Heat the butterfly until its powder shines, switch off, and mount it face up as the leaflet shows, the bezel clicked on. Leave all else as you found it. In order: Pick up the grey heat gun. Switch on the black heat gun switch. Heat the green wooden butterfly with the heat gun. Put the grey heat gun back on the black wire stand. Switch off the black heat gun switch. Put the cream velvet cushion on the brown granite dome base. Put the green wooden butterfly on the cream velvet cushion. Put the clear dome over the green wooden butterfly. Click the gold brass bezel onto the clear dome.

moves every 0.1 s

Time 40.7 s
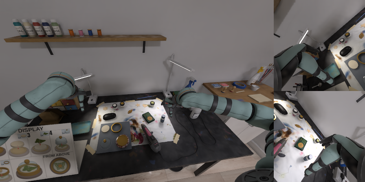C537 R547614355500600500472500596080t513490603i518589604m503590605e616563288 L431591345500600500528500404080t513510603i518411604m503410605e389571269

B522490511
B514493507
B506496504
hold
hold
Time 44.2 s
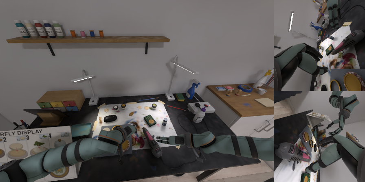C537 R541638318472583548404472491078t513494604i518584605m503585605e627566269 L494625321494594534425518436029t513482605i518439606m504440605e407596271

R497507484508486491500 L525513488503514503500
R497508484507487492500 L526513488503514502500
R498508484507487492500 L526515489503513502500
R498509484507486491500 L528518492503512502500
R497511486507487491500 L529521497502510502500
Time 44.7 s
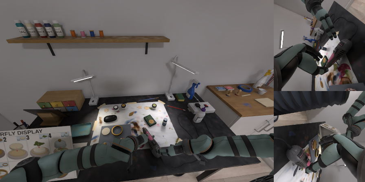C537 R540644311472580553407491464078t513494604i518584605m503585605e625563276 L509635316498592540411517457029t513482605i518440606m504440605e416599274

R495519492506489493500 L527523503501506501500
R493527498505491495500 L522522507
R494527503503494496500 L516517507
R495520505 L511511505
R497510503 L505505502
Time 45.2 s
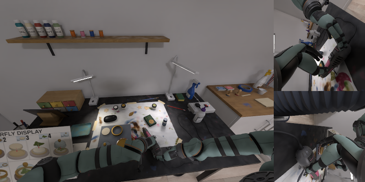C537 R537657311471579555412500453078t513494604i518584605m503585605e620570284 L519645320498591541410516460029t513482605i518440606m504440605e427602274

hold
hold
hold
R499498499
hold
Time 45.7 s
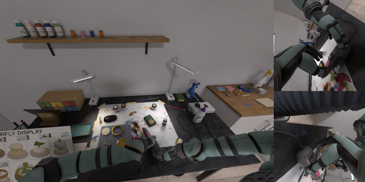C537 R537657311471579555412500453078t513494604i518584605m503585605e619571284 L519645320499591541410516460029t513482605i518440606m504440605e427602274

L499498499
L499497498
L499497498e499496503
hold
hold
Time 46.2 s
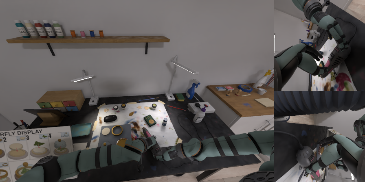C537 R537657311471579555411500453078t513494604i518584605m503585605e619571284 L519645320499591541410516460029t513482605i518440606m504440605e427601275

R495509506500502500500 L503504502500501500500
R490518513500503501500 L507511504
R489521516 L509514505500501500500
R491521515500501500500 L509515505500502500500
R493517511 L507512504
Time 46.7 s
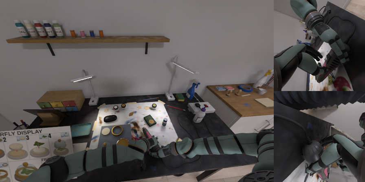C537 R533667319472579555410499456078t513494604i518584605m503585605e614580287 L523652322499591540409516462029t513482605i518440606m504440605e432602275

R495511507 L505508503
R497504503
L500500499
hold
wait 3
R499498499
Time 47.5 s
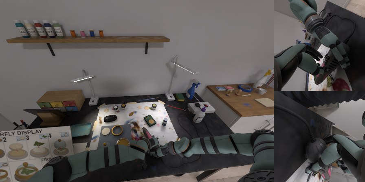C537 R532670320472579555410499456078t513494604i518584605m503585605e612583288 L524654323499591541409516463029t513482605i518440606m504440605e434603275

R499497498
hold
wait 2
Rt500506500i500495500m500495500
hold
Ri500496500m500495500
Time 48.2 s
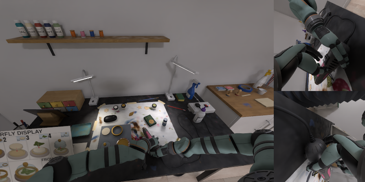C537 R532669320473579555410499456068t513499605i518580605m503581605e612583288 L524654323499591541409516463029t513482605i518440606m504440605e434603275

Rt500504500i500496500m500495500
Rt500505500i500495500m500495500
Rt500505500m500495500
Rt500505500i500496500m500495500
Rt500505500i500496500m500495500
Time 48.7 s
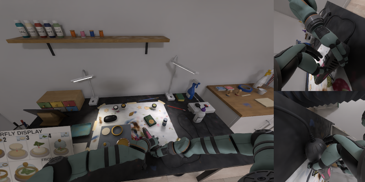C537 R532669320473579555410499456056t513504604i518573605m504574605e612583288 L524654323499591541409516463029t513482605i518440606m504440605e434603275

Rt500499500i500495500m500495500
Ri500496500m500501500
Rt500501500i500501500m500499500
Rt501520498i500491499m500495499
Rt502536493i499479497m500488498
Rt504546486i499470493m500483497
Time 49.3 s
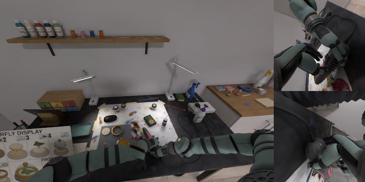C537 R532670320472579555410499456052t514507604i518571605m504573605e612583288 L524654323499591541409516463029t513482605i518440606m504440605e434603275

Rt503544486m500482496
Rt503545484i500468491m500480495
hold
hold
hold
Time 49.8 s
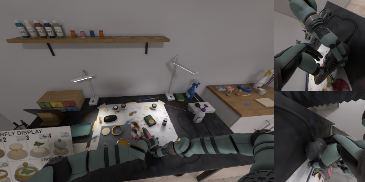C537 R532670320473579555410499456050t514508604i519570605m503573605e612583288 L524654323499591541409516463029t513482605i518440606m504440605e434603275

L499499498501501500500
L499502498
L499504498500501500500
L500504498
L500504499
